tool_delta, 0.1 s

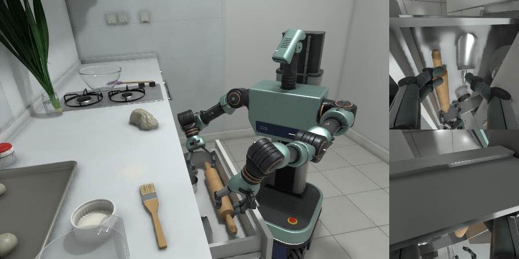R 6 679 1008, 29 81 -50, 96 -24 18, 60, tips 0 -39 146, 12 38 147, -12 38 146. L 73 580 642, -38 90 22, -92 -37 -12, 40, tips 0 29 146, 12 -28 147, -12 -28 146. Camera 707, -2 44 90, 100 5 0

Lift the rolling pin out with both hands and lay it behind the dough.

R500498500500500500491t500505500i500495500m500495500 L500500500500500500501t500500500i500500500m500500500
